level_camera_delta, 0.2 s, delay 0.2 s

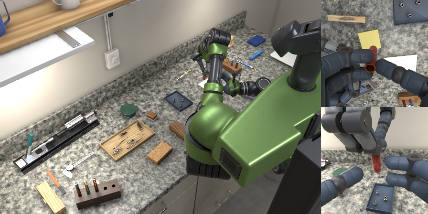R 223 960 1183, -82 0 57, 57 0 82, 25, tips 0 -21 129, 12 21 130, -12 21 130. L 199 946 1204, 0 100 0, -47 0 88, 1, tips 0 9 129, 12 -10 131, -12 -8 130. Base. Camera 1206, 0 70 72, 100 1 0

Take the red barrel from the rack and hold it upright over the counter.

R501500501500500500501t500500500i500500500m500500500 L501500500500500500499t500496498i500503499m500503498 B483594506
